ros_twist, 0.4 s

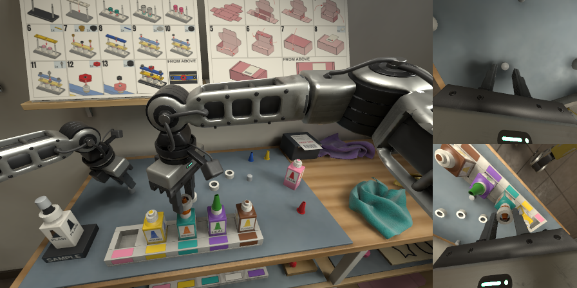R 397 24 147, 0 0 -100, -82 57 0, 32. L 569 216 58, 27 -15 -95, -49 -87 0, 33. Base. Camera 129 -12 452, 84 -11 -53, -13 -99 0

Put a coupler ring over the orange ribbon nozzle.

right_twist: {linear: {x: -0.001, y: 0.000, z: -0.042}, angular: {x: 0.00, y: 0.00, z: -0.60}}
right_gripper: {position: 0.027}
left_twist: {linear: {x: 0.000, y: 0.000, z: 0.000}, angular: {x: 0.00, y: 0.00, z: 0.00}}
left_gripper: {position: 0.033}
cmd_vel: {linear: {x: 0.000, y: 0.000}, angular: {z: 0.000}}
